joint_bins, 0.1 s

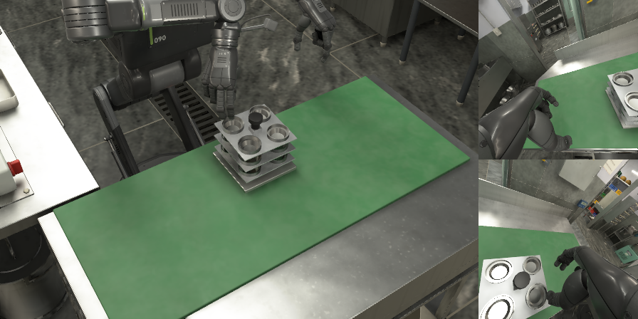R joints 129 15 -103 102 -91 99 -56, 466 -44 220, 4 4 -100, 74 -68 0, 51, tips 14 14 124, 24 79 125, 6 79 125, -10 40 66, -21 39 59. L joints 114 69 -78 134 79 -92 86, 399 245 223, 7 -20 -98, -94 -34 0, 44, tips 15 -6 124, 15 -87 125, 6 -43 74, -10 -40 66, -21 -39 59. Torso joints 246. Base. Camera 1326 -574 1079, -58 38 -72, 54 84 1

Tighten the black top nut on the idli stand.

132 145 127 145 126 127 131 134 128 128 128 128 128 128 128 128 128 128 128 128 128 128 128 128 128 128 128 128 128 128 116 128 128 128 128 128 128 128 128 128 128 128 128 128 128 128 128 128 128 128
